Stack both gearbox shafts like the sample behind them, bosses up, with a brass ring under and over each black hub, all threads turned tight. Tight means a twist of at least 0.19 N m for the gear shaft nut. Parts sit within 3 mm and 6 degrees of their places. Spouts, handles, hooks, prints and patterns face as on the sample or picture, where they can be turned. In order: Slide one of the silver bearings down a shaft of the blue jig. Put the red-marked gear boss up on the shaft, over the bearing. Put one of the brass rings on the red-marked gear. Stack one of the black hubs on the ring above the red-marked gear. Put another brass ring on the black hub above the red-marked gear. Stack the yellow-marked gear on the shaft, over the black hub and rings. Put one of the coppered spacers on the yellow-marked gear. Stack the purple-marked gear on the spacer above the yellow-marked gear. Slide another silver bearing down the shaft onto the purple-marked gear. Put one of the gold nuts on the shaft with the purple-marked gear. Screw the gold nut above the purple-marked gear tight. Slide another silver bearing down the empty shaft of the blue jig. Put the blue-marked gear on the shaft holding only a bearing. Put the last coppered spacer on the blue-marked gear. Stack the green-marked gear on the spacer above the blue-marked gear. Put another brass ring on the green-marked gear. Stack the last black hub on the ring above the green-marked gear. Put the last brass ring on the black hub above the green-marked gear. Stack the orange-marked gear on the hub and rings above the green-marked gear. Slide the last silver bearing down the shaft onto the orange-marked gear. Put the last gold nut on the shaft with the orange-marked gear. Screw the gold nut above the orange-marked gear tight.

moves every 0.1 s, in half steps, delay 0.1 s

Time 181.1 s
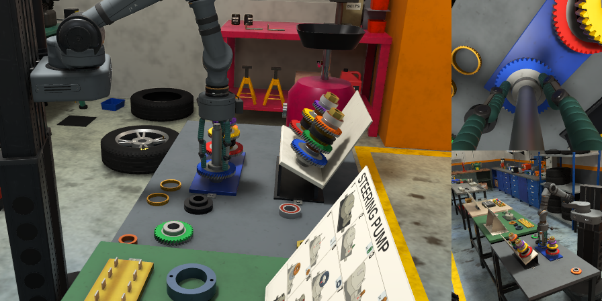C522 R495638569500600500528500596061e471510566

hold
R499500498
hold
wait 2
R500490500
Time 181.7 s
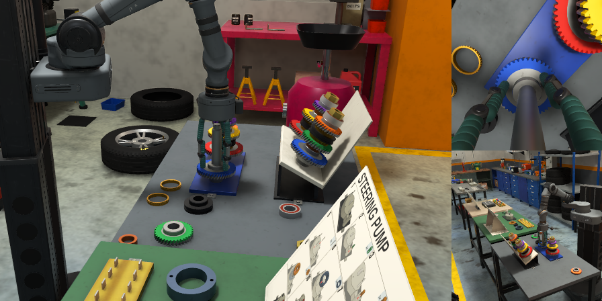C522 R495638569500600500528500596061e471510566

R500474500
R500450500
R497430497
R496412495
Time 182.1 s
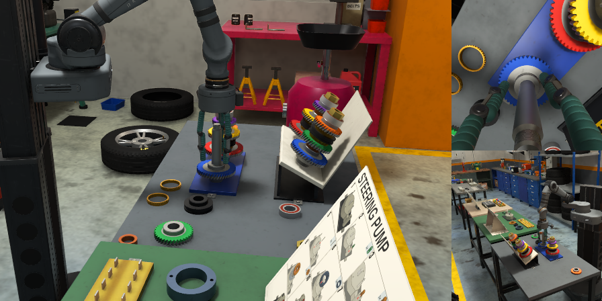C522 R495630569500600500528500596061e468506565

R493400492
R494398490
R490400485
R486408478
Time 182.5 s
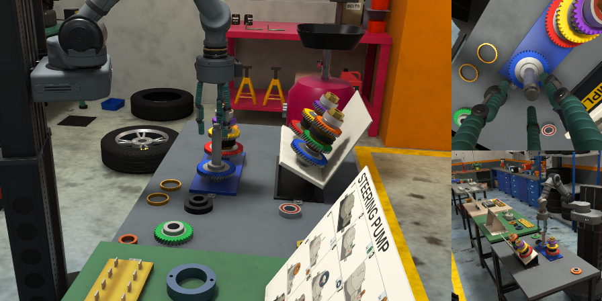C522 R494609567501600500528500596061e456493563

R478426466
R468456448
R460484432
R453512421500500503500
